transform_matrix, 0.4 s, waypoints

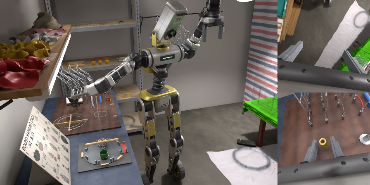R -222 -600 55, -71 18 -68, 25 97 0, 34. L 380 136 531, 0 0 -100, 0 100 0, 110. Base. Camera 1430 -873 791, -83 40 -38, 46 89 -6
right matrix: -0.661 0.255 -0.706 -0.222 0.176 0.967 0.184 -0.600 0.729 -0.003 -0.684 0.055; gripper: 0.034
left matrix: -1.000 0.000 0.000 0.380 0.000 1.000 -0.001 0.136 0.000 -0.001 -1.000 0.531; gripper: 0.110
base: 0.000 0.000 0.000

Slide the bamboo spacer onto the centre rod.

right matrix: -0.662 0.252 -0.706 -0.221 0.176 0.968 0.180 -0.600 0.728 -0.005 -0.685 0.055; gripper: 0.011
